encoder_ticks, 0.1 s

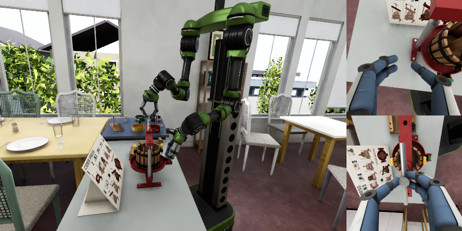R joints -38 11 106 -36 -89 -134, 508 11 1107, 8 -5 -100, -95 30 -9, 10, tips 0 -16 144, 12 12 146, -12 11 146. L joints 14 -9 98 46 -89 46, 481 208 941, 48 -11 -87, -31 -95 -5, 27, tips 0 23 145, 12 -22 147, -12 -21 146. Torso joints 819. Base. Camera 900 920 1386, -51 -82 -27, -86 51 5
1619,2174,3257,1634,1038,524,10,0,-16,144,12,12,146,-12,11,146,2207,1949,3159,2566,1032,2566,27,0,23,145,12,-22,147,-12,-21,146,819,0,0,2048

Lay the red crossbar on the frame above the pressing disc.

1618,2170,3249,1633,1048,533,0,0,9,131,12,-15,130,-12,-13,133,2208,1948,3160,2566,1032,2565,28,0,23,145,12,-23,146,-12,-22,146,819,0,0,2048
